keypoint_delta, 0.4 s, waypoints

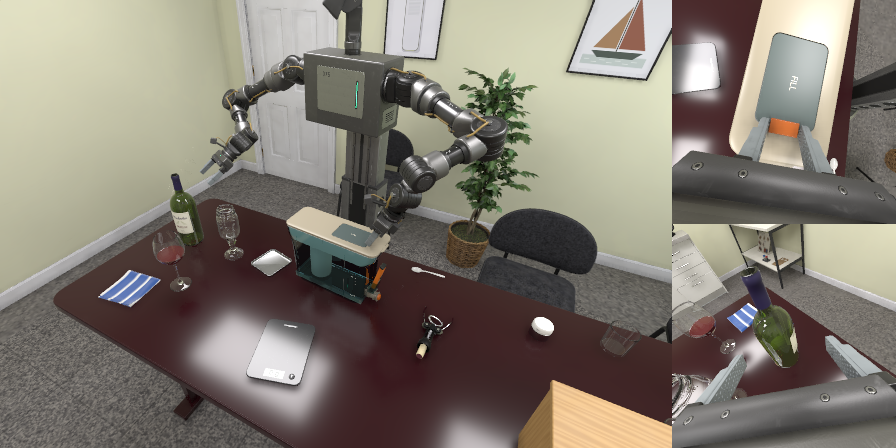R -548 693 1333, -69 58 -44, -53 0 85, 110. L 132 689 903, -36 91 22, 52 0 85, 42. Base. Camera 1722, 1 57 82, 100 -2 0

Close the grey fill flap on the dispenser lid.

R500499500 L503492498509500516490500486 B500500500
